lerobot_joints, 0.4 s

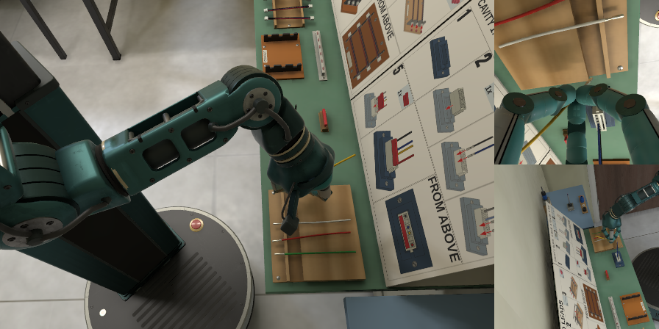R joints -73 -5 101 -34 -74 -102, 225 310 845, -3 21 -98, -100 -4 2, 1, tips 0 -10 152, 7 4 152, -8 5 153. Torso joints 786. Base. Camera 362 77 1409, -36 30 -88, 71 70 -5
{"j1.pos": -72.6, "j2.pos": -4.6, "j3.pos": 101.1, "j4.pos": -33.7, "j5.pos": -74.2, "j6.pos": -102.1, "grip.pos": 1, "thumb_x.pos": 0.0, "thumb_y.pos": -9.5, "thumb_z.pos": 152.3, "index_x.pos": 6.8, "index_y.pos": 3.9, "index_z.pos": 152.0, "middle_x.pos": -8.1, "middle_y.pos": 4.6, "middle_z.pos": 153.3, "t1.pos": 786.5, "forward.pos": 0.0, "left.pos": 0.0, "turn_left.pos": 0.0}

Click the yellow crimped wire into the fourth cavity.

{"j1.pos": -74.2, "j2.pos": -12.0, "j3.pos": 103.3, "j4.pos": -42.8, "j5.pos": -55.6, "j6.pos": -93.5, "grip.pos": 0, "thumb_x.pos": 0.0, "thumb_y.pos": -7.5, "thumb_z.pos": 151.6, "index_x.pos": 5.0, "index_y.pos": 3.3, "index_z.pos": 151.2, "middle_x.pos": -3.9, "middle_y.pos": 2.1, "middle_z.pos": 151.2, "t1.pos": 786.5, "forward.pos": 0.0, "left.pos": 0.0, "turn_left.pos": 0.0}
